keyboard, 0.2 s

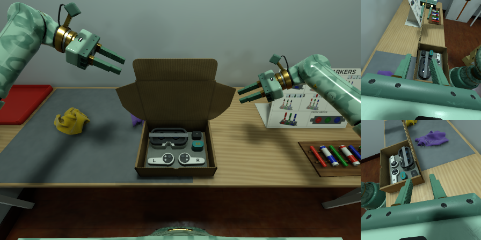R 241 371 432, -80 59 10, 12 0 99, 40. L -193 237 424, 85 53 4, 0 8 -100, 44. Base. Head 0 50. Camera 624, 0 77 64, 100 0 0

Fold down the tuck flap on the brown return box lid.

L> d3 r6 w5 l1
